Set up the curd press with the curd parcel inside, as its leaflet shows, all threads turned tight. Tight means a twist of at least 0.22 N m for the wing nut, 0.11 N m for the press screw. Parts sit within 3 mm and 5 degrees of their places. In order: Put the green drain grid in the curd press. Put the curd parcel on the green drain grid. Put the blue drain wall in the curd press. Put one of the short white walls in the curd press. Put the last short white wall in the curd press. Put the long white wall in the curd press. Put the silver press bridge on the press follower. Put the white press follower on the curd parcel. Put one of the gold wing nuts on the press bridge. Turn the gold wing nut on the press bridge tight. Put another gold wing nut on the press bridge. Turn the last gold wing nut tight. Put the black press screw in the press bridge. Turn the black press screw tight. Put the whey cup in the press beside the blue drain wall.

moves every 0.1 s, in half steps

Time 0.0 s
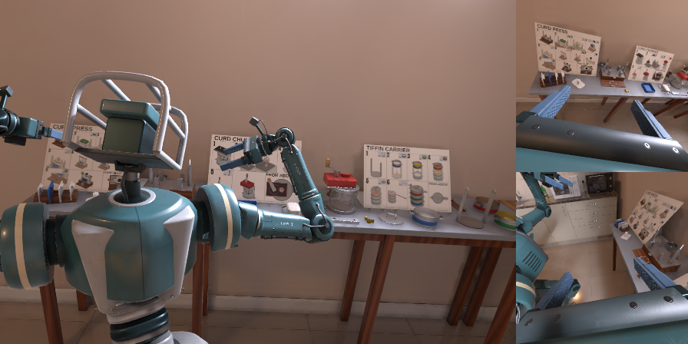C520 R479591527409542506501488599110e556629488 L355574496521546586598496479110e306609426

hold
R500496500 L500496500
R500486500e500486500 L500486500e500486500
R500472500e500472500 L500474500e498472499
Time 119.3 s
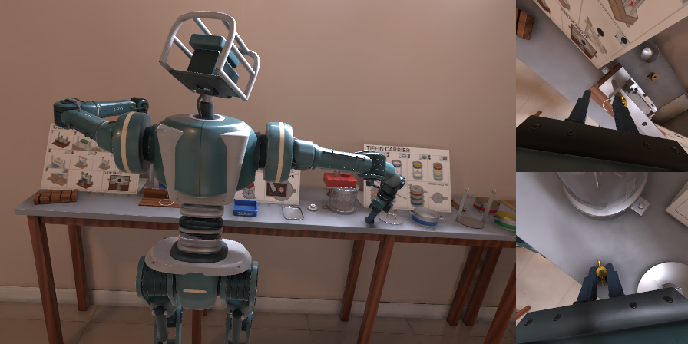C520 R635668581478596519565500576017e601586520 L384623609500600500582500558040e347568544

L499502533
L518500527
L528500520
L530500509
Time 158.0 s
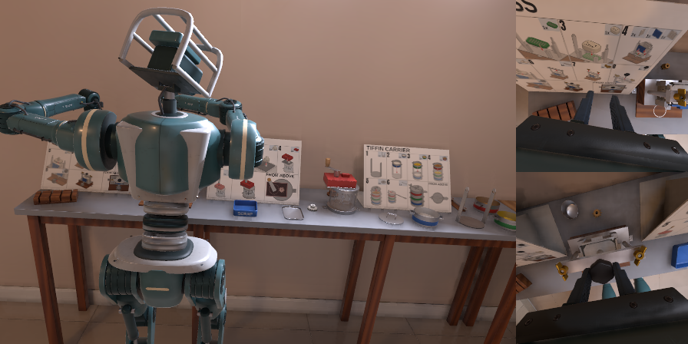C520 R417615617500600500600500502038e480563578 L344614612505594534599500485030e311570526

R491508491
R493510493502500501500
R497510498
R500510500
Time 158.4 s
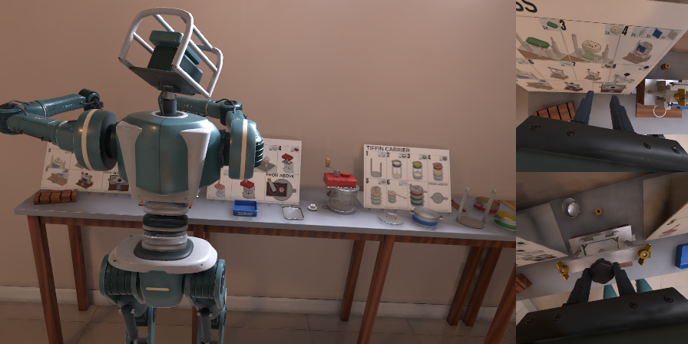C520 R416617616500600501600500502038e481563578 L344614612505594534599500485030e311570526

R500510500
R500510500
R500510500
R500510500
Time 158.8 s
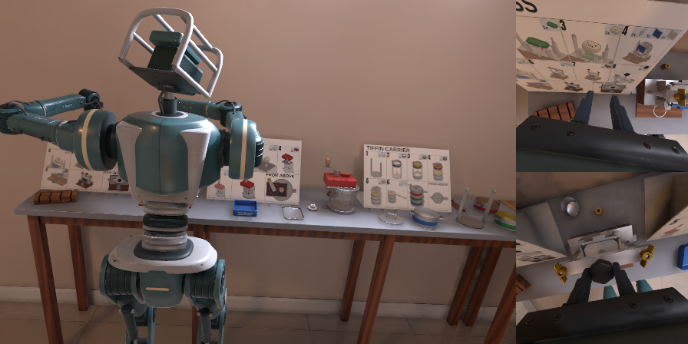C520 R416619616500600501600500502038e481565579 L344614612505594534599500485030e311570526

R500510500
hold
hold
hold
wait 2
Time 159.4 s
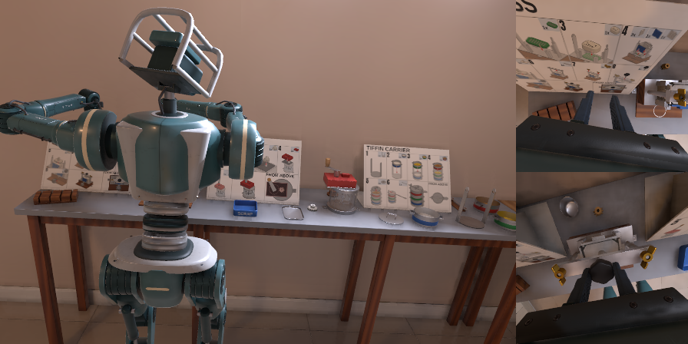C520 R416620616500600501600500502038e481565579 L344614612505594534599500485030e311570526

R499502502500500500512
hold
R500500500
hold
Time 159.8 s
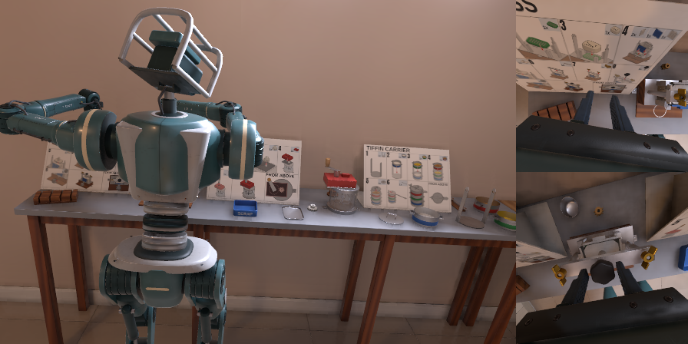C520 R416621616500600501600500502050e481565579 L344614612505594534599500485030e311570526

R500500500499476502500
R500500500499430502500
R500500500500400500500
R500500500500394500500
